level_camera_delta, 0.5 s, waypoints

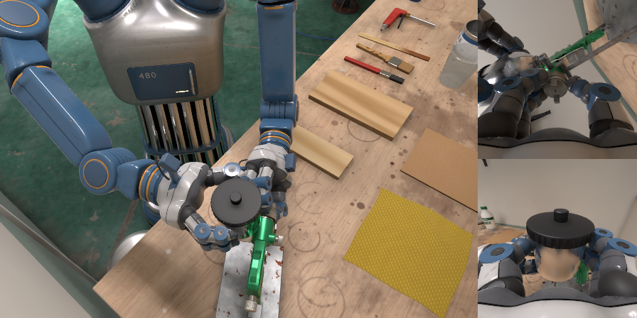R -11 469 232, 94 -5 -35, -34 5 -94, 59, tips 0 -39 116, 15 42 117, -15 42 118. L 40 534 264, -17 3 -98, 50 86 -6, 23, tips 0 24 115, 15 -20 116, -16 -25 117. Camera 687, -1 83 56, 100 1 0

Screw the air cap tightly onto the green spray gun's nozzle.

R500500501500500500485t500514496i500487498m500488498 L504498499479504379485t500489495i495504498m508513493
